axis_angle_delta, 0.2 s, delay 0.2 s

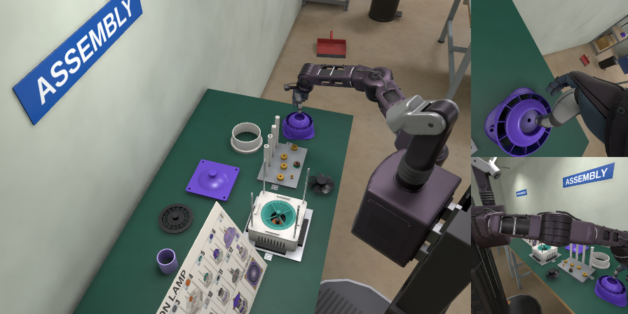R 606 -374 81, -19 17 -97, 72 -64 -26, 49, tips 12 8 105, 20 70 106, 6 70 105, -8 34 55, -18 32 50. Base. Camera -56 643 1124, 48 -47 -74, -73 -68 -3

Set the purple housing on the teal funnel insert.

position: -0.1 0.0 -3.0; gripper: 5.0; thumb: 0.0 0.0 0.0; index: 0.0 0.0 0.0; middle: 0.0 0.0 0.0; ring: 0.0 0.0 0.0; little: 0.0 0.0 0.0
base: 0.0 0.0 0.0
